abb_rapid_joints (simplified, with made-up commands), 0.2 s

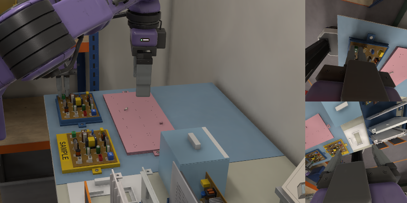R joints 154 54 49 114 90 112 -153, 413 -240 1115, 0 0 -100, -28 -96 0, 94. L joints 149 10 -15 134 3 -16 71, 344 335 840, 0 0 -100, 99 -10 0, 13. Torso joints 723. Base. Camera 106 -1045 1484, 35 83 -44, 93 -36 4
T_ROB_R: MoveAbsJ [154.2,54.5,48.8,114.4,89.5,111.6,-152.9], v10, fine, tool0;
T_ROB_R: g_MoveTo 94.0;
T_ROB_L: MoveAbsJ [149.0,10.0,-15.3,134.0,2.8,-15.6,71.0], v10, fine, tool0;
T_ROB_L: g_MoveTo 13.1;
Set_torso [723.2];
Set_base [0.0,0.0,0.0];

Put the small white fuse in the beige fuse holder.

T_ROB_L: MoveAbsJ [152.7,8.9,-14.5,133.8,2.0,-20.3,69.8], v80, fine, tool0;
Set_base [0.1,-0.1,0.0];
